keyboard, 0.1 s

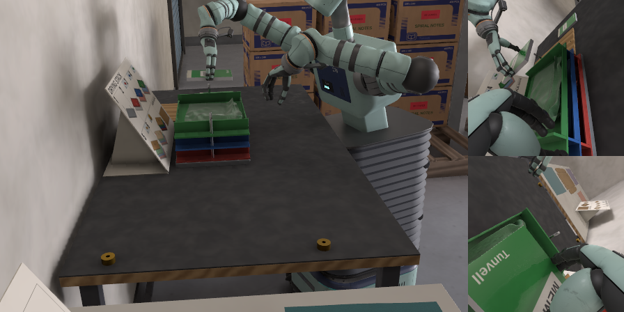R -93 404 1651, -13 99 -1, 6 0 -100, 81, tips 13 -13 102, 18 95 101, 4 95 102. L 105 423 1406, -18 98 -1, 61 10 -78, 28, tips 13 -19 104, 18 -59 105, 3 -59 105. Base. Camera 1444, -1 39 92, 100 3 0

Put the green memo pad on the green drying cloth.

R> f3 s15 x1
